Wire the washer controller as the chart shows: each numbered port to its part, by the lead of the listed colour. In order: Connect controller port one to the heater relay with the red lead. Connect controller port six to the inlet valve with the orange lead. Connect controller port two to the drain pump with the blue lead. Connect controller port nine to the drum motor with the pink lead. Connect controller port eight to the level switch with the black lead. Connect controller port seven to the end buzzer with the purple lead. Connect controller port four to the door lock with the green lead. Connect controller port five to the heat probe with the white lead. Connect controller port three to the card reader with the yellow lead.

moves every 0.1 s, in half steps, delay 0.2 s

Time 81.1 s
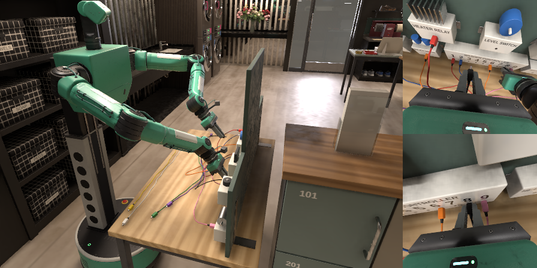C526 R532693511560577480469500405013e433603477 L524659559562576480469500405013e491587658

R498498499
R497498501
R497498501
hold
hold
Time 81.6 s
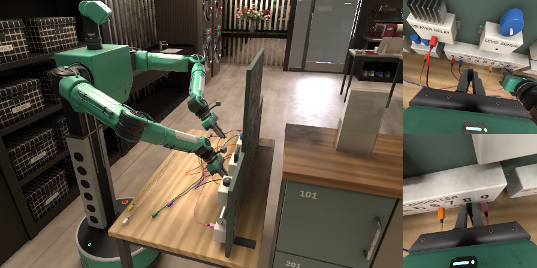C526 R532693511561576480469500405013e433603476 L525660559562576480469500405013e491587658

R497498501500500500515
hold
hold
hold
hold
hold
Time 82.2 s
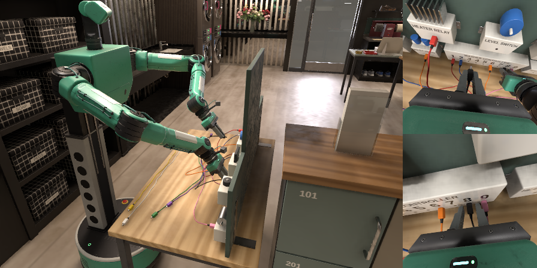C526 R532693511561576480469500405028e433603476 L525660559562576480469500405013e491587658

R495494502
R478478506
R458458514
R437440516500504500500
R423432515500510500500
R411434508500520500500
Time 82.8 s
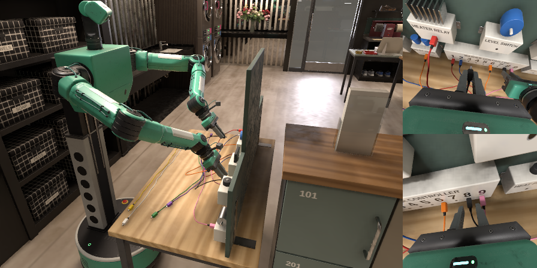C526 R524685513561576479468500405028e430598470 L525660559562576480469500405013e491587658

R408442502500528500500
R419458494500534500500e490486485
R434476487499538502500
R450490484499540502500
R456496481499540502500
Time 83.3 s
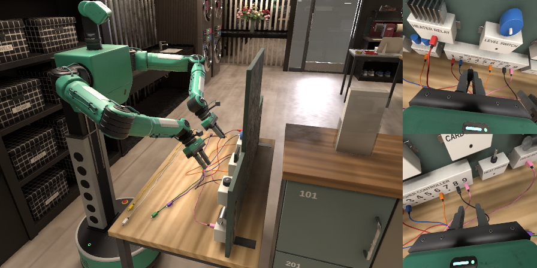C526 R505673513556576467448500414028e425593463 L524660559562576480469500405013e491587658

R460500481500538500500
R463504480500538500500
R466506479498538499500 L498498499
R469508481497538501500 L500500496
R471508482499538502500 L502500483
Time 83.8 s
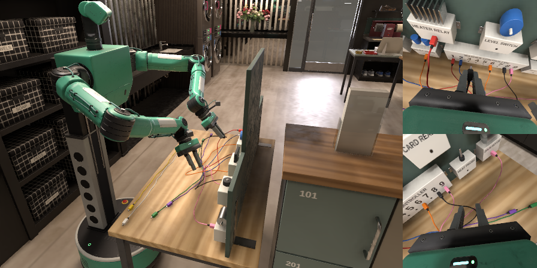C526 R493673507539576448419500441028e425597464 L525660559562576480469500405013e491587658

R472508480500538500500 L505502471
R470510479500538500500 L504502463
R469510478500538500500 L504502463e500504459
R469508481498538499500 L506500464e500498459
R469508481498538499500 L508500465
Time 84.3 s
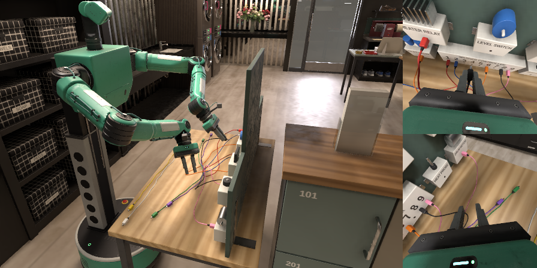C526 R486676502520577439405500469028e425601465 L526661553562576480469500405013e491588653

R470508484500538500500e500512504 L507502467
R470510484500538500500e506496506 L505502466
R470510484500538500500e511490508 L506502464
R470508484499538502500e511484506 L505502466
R470508484500538500500e513476505 L504500475
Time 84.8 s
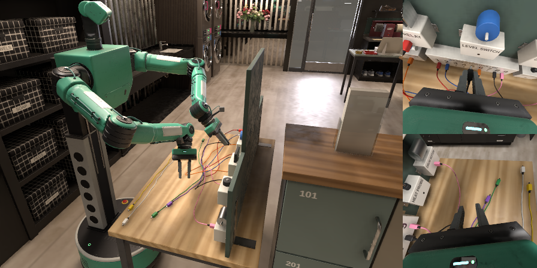C526 R478679497495576436400500508028e425603466 L529662542562576480469500405013e490589641

R470510484500538500500e506484501 L503498486
R471514486500538500500e502498501 L499496493
R469520485500538500500e504502505 L498496499
R469532485500536500500e502512505
R471542486500536500500
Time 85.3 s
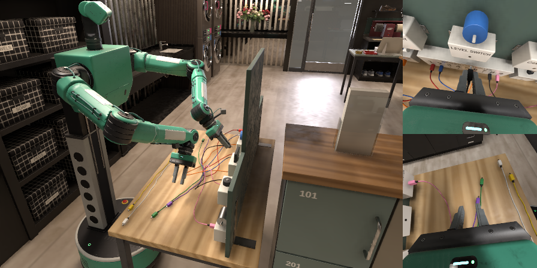C526 R471683493475576440408500539028e426600466 L530662537562576480469500405013e490590637

R475544491500530500500
R481538492500522500500
R490522497
R495506502500504500500
hold
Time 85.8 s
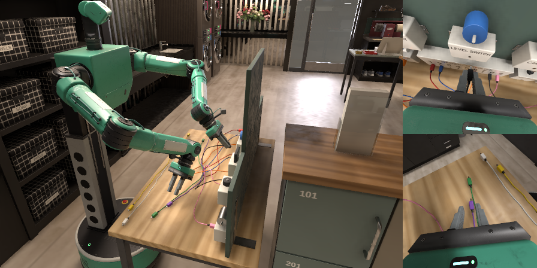C526 R465694489460576449422500562028e424606466 L530662538562576480469500405013e490590637

hold
hold
hold
L514496503
L529492505
L531494501
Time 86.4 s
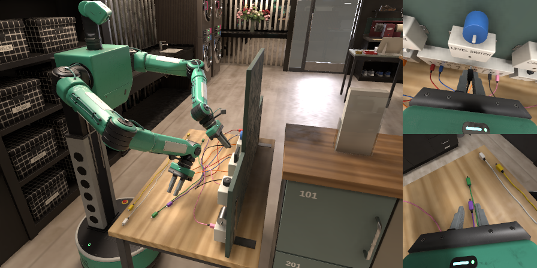C526 R465694489460576450422500562028e424606466 L530662538562576480469500405013e490590637

L524496497
L518498496500502500500
L518498496
L522498494
R500500500 L524498493
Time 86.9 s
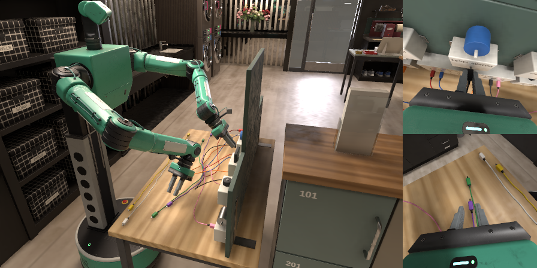C526 R465694489460576450422500562028e424606466 L537661537561577480468500405013e490590636

L522498494
L515498497
L510498499
L502498501
L498498504
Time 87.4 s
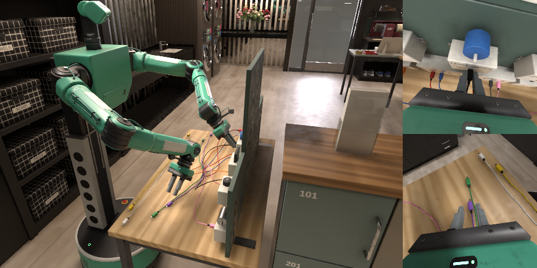C526 R465694489460576450422500562028e424606466 L538661537560577480468500405013e489590635

L496498503
L496498503
hold
hold
L496498503
hold
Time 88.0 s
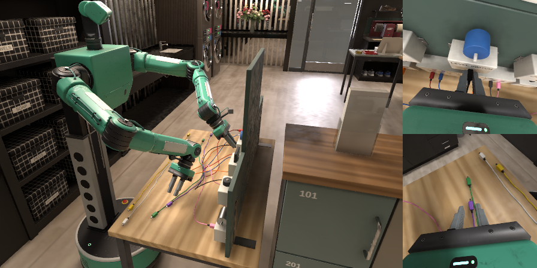C526 R465694489460576450422500562028e424606466 L538661537561576479468500405013e490590636

L494498503e499498497
L493498505e500496496
hold
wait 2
L493498505501500503515
hold
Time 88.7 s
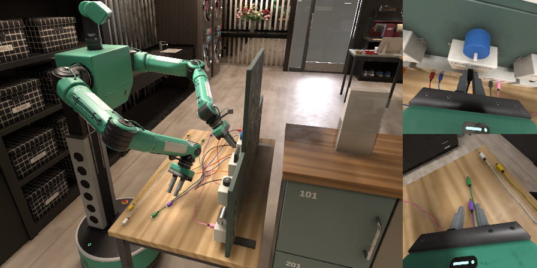C526 R465694489460576450422500562028e424606466 L538661537562576479468500405013e490590636

L495496504500498500500
hold
hold
hold
R499498502 L487492507
